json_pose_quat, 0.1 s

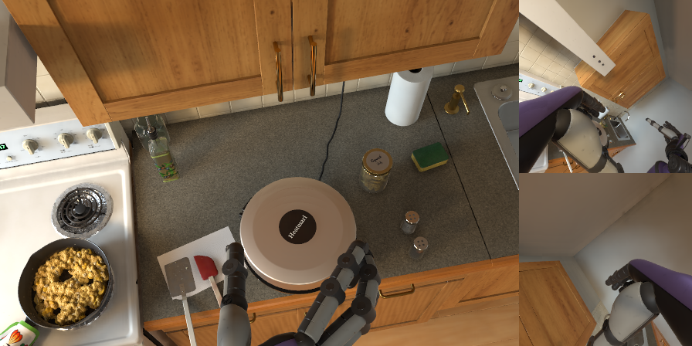R 630 -611 757, 91 -39 -13, -32 -88 36, 168, tips 26 -18 216, 37 182 218, 7 183 219, -22 184 213, -49 181 180. L 582 14 672, -24 -96 -17, -97 23 4, 168, tips 26 18 216, 37 -182 218, 7 -183 219, -22 -184 213, -49 -181 180. Camera 359 -567 1533, 48 -2 -88, -16 -98 -7
{"right": {"position": [0.630, -0.611, 0.757], "rotation": [0.248, 0.751, -0.010, 0.612], "gripper": 0.168, "thumb": [0.026, -0.018, 0.216], "index": [0.037, 0.182, 0.218], "middle": [0.007, 0.183, 0.219], "ring": [-0.022, 0.184, 0.213], "little": [-0.049, 0.181, 0.180]}, "left": {"position": [0.582, 0.014, 0.672], "rotation": [0.515, 0.482, -0.593, 0.388], "gripper": 0.168, "thumb": [0.026, 0.018, 0.216], "index": [0.037, -0.182, 0.218], "middle": [0.007, -0.183, 0.219], "ring": [-0.022, -0.184, 0.213], "little": [-0.049, -0.181, 0.180]}}

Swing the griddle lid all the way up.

{"right": {"position": [0.629, -0.610, 0.756], "middle": [0.007, 0.182, 0.219]}}
